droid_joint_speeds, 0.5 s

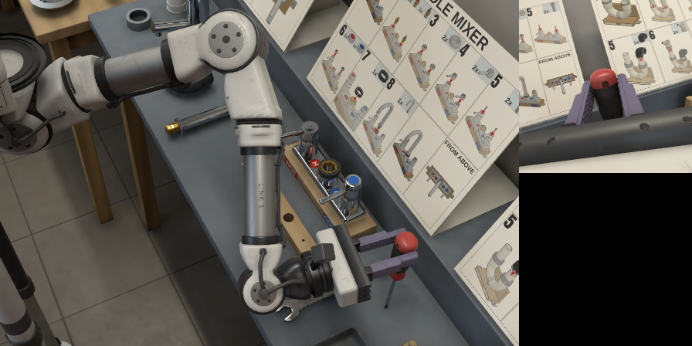R joints 17 112 126 110 162 105 50, 686 -438 181, 98 -19 10, -19 -98 0, 33. Torso joints 608. Base. Camera 214 -896 1108, 29 57 -77, 90 -45 0

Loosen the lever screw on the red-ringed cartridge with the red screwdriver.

[-0.25, 0.04, -0.45, 0.04, -0.60, -0.39, 0.34, 1.00, 0.000, 0.000, 0.000, 0.000]
